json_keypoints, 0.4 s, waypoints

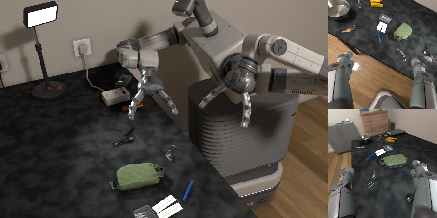R 554 323 136, 19 91 -38, 97 -22 -3, 126, tips 0 -75 146, 12 74 147, -12 74 147. L 365 461 185, 57 30 -76, 57 -82 10, 126, tips 0 75 145, 12 -74 147, -12 -74 147. Camera 787 1168 765, -25 -78 -57, -95 31 0
{"right": {"points": [531.0, 214.2, 181.6, 483.0, 339.1, 138.7, 625.4, 306.8, 134.2], "thumb": [0.0, -74.9, 145.6], "index": [11.5, 73.7, 146.7], "middle": [-11.5, 73.7, 146.7]}, "left": {"points": [297.0, 424.9, 276.4, 406.7, 401.6, 191.8, 324.1, 521.2, 177.8], "thumb": [0.0, 75.1, 145.4], "index": [11.5, -74.1, 146.5], "middle": [-11.5, -74.1, 146.5]}}

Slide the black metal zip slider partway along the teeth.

{"right": {"points": [530.8, 214.2, 181.2, 482.9, 339.1, 138.3, 625.3, 306.8, 133.8], "index": [11.5, 73.6, 146.8], "middle": [-11.5, 73.6, 146.8]}, "left": {"points": [314.6, 433.1, 275.4, 422.8, 418.6, 193.5, 343.2, 519.6, 173.7], "thumb": [0.0, 63.0, 145.6], "index": [11.5, -61.8, 146.7], "middle": [-11.5, -61.8, 146.7]}}
